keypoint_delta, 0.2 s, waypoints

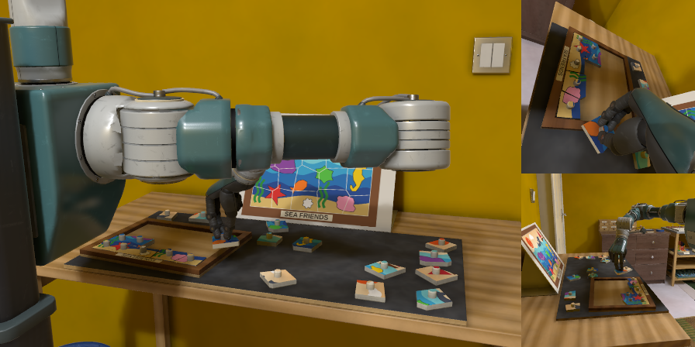R -81 359 1019, 1 100 -2, -66 2 75, 5, tips 15 37 124, 25 56 126, 6 57 125, -10 42 56, -22 42 51. Base. Camera 432, 0 23 97, 100 2 0

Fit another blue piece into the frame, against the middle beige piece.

R448500519493501504506500502t502511496i497494498m500495498r500501500l500500500 B500500500
